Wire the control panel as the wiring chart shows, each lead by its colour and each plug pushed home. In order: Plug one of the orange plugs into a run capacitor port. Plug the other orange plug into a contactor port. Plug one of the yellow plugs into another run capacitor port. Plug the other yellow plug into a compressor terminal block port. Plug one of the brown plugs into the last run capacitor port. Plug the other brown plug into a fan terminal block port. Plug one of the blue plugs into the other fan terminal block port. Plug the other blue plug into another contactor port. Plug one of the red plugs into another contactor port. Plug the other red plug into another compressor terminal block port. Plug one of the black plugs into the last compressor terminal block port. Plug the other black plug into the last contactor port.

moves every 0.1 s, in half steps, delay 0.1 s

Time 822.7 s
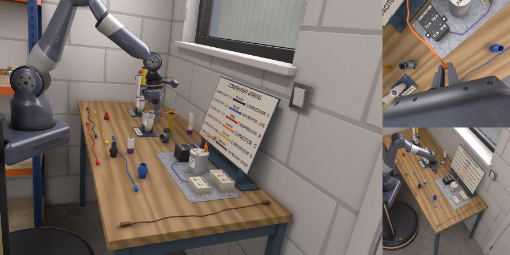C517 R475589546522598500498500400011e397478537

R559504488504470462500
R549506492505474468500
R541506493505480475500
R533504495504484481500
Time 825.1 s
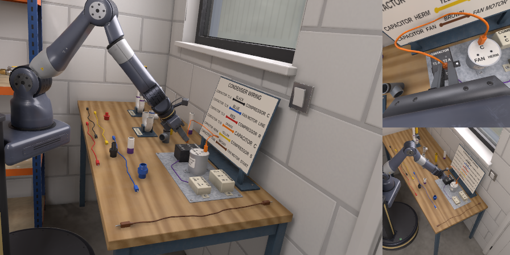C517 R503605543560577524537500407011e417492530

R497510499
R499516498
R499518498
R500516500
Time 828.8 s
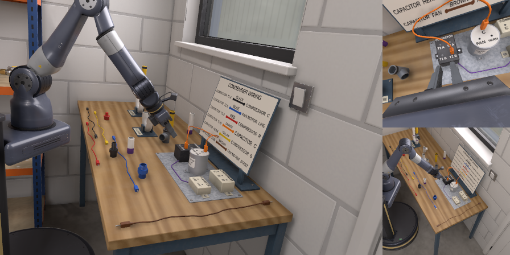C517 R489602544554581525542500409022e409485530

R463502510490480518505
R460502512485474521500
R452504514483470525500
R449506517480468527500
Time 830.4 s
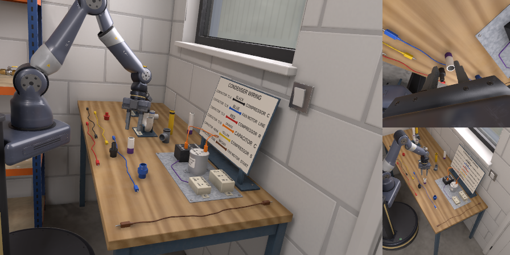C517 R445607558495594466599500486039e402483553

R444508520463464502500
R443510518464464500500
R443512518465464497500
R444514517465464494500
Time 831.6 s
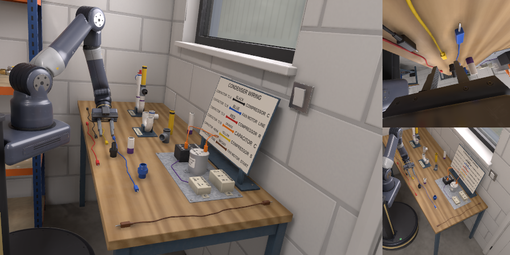C517 R417620567529564429593500538039e390500591

hold
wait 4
R501500497
hold
R502500499
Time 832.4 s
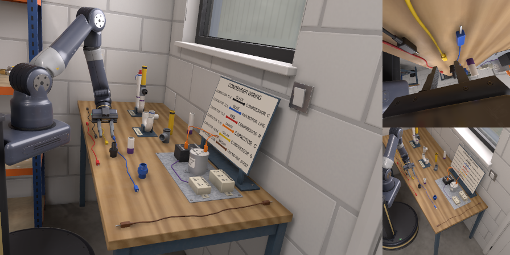C517 R417620567529564429593500538039e390500591

hold
hold
R501506497500500500494
R501516494500502500484
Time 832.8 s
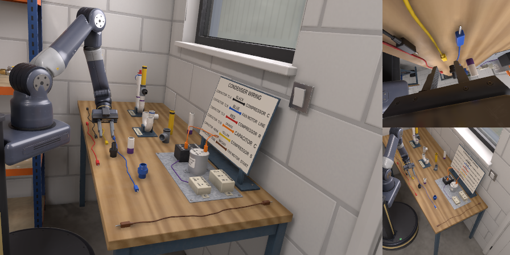C517 R417620567529564429593500538039e390500591

R501526494
R501530494500500500493
R501522497
R500512500502500499478
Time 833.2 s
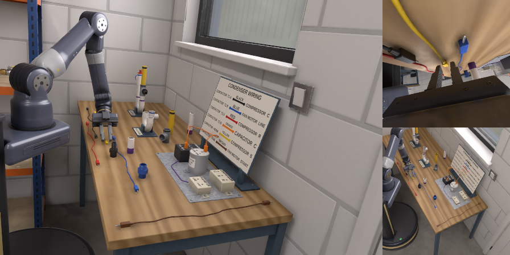C517 R418625566528564429593500537022e393504594

R500506500
hold
hold
R506502501
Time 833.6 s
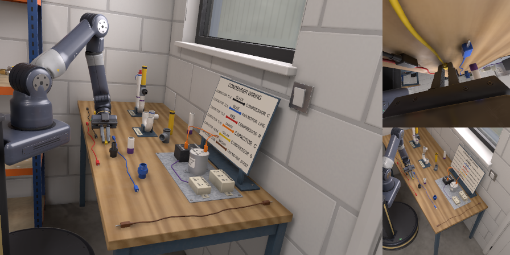C517 R417626565528564428593500536011e393505595

R504492500
R505478497
R510458486503502501500
R519442474506506501500
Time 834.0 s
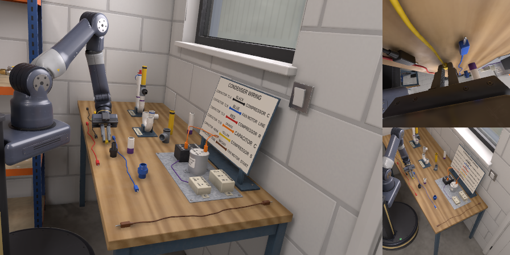C517 R418623565528565429593500537011e392501590

R532438458515518505500
R542442447524528508500
R554450444532532508500
R560458449535534506500
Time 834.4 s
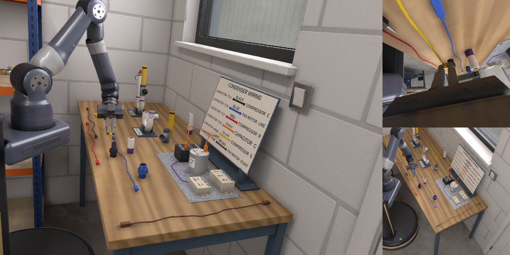C517 R424612558517573434597500525011e395489575

R566464455535536503500
R569470460536536500500
R575474461537536498500
R576476463537538495500
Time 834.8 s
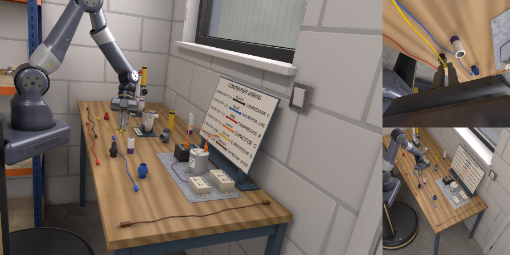C517 R438604548499589454600500498011e398481553

R575476465536536493500
R576478467537536490500
R575480468535536487500
R578480466533536485500
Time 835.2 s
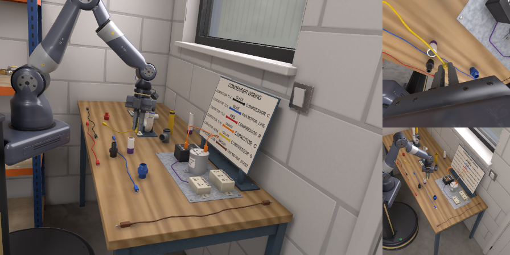C517 R457599540495599485594500467011e402481537

R576480467532536484500
R575480468533536481500
R576478467531536478500
R576478467530538476500
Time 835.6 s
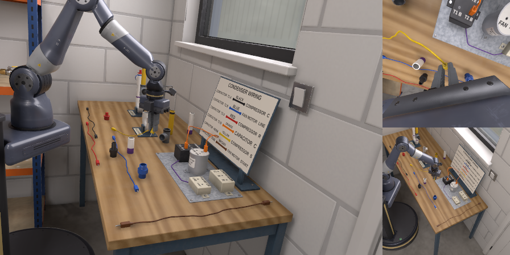C517 R472596533505600507584500445011e404482530

R575478468529538474500
R575478468528536473500
R576480467524536470500
R576480467523536469500
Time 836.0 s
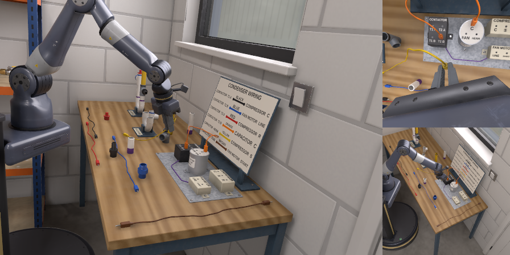C517 R488591526527593524565500424011e406484523

R579480468520536468500
R580484469516534470500
R572492475509524477500
R559502481504512488500
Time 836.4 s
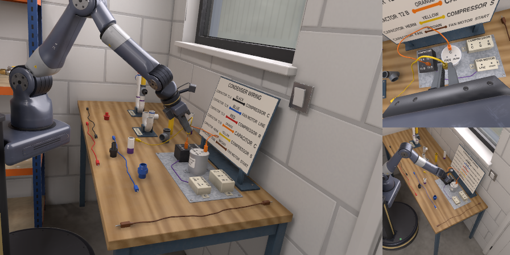C517 R506587519553581526543501410011e410487519

R543520493501506494500
R527538501501502497500
R513542506
R505538504
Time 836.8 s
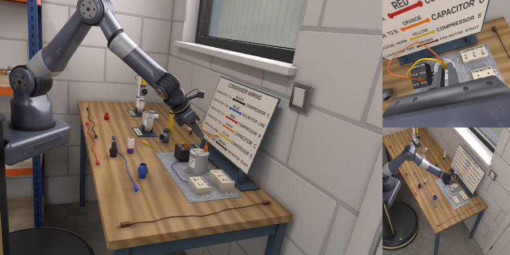C517 R516592517560577524537500407011e417493517

R499528503
R498518501
hold
hold
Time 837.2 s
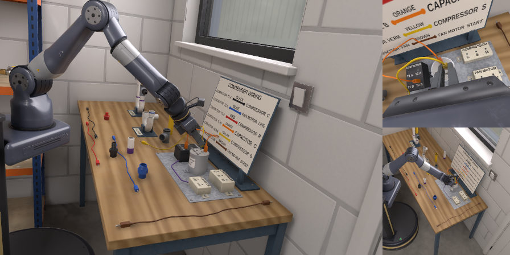C517 R517598517560577524537500407011e420496517

hold
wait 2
R497498502
hold
hold
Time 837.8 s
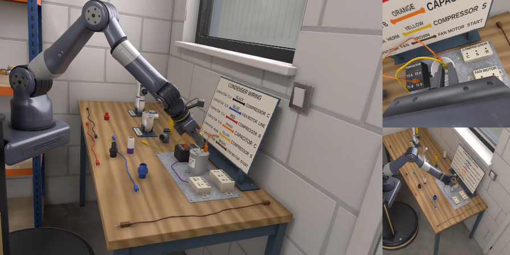C517 R517598517560577524537500407011e420496517

hold
R498502501
R497506502
R497512502
R498516501
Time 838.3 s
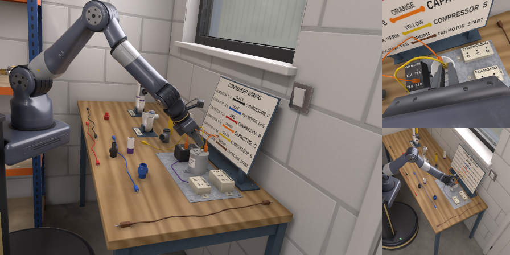C517 R516599517560577524537500407011e420496517

R498516501
R498512501
R498510501
R498508501
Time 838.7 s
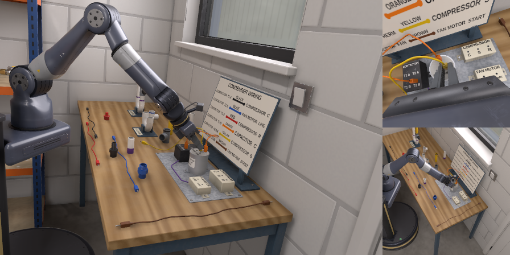C517 R517603517560576524537500407011e422498517

hold
hold
R497508502
R497514502
R498522501
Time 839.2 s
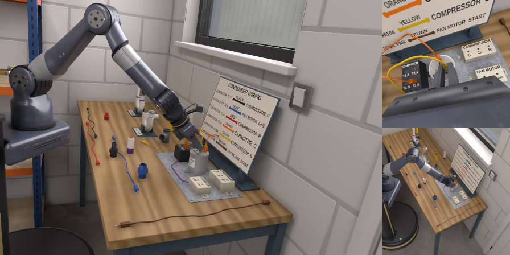C517 R517604517560576524537500407011e422499517

R497526499
R498528501
R498528501
hold
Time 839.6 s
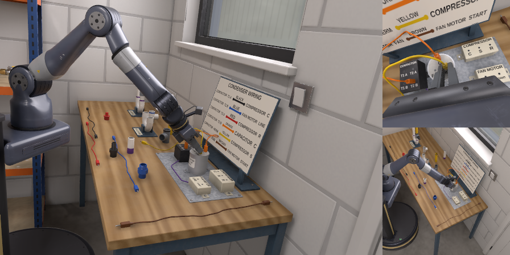C517 R517605517561576524537500407011e424500516

R497524502
R497518502
R497510502
R497502502
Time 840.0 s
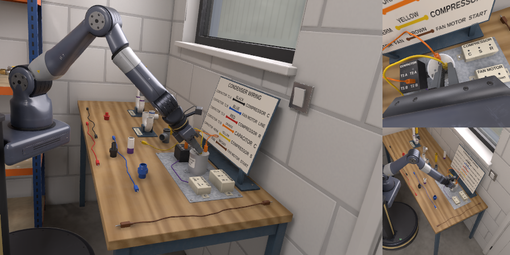C517 R517605517561576524537500407011e423500516

R497496502499500503500
R496494500
hold
hold
R496494500500500500511
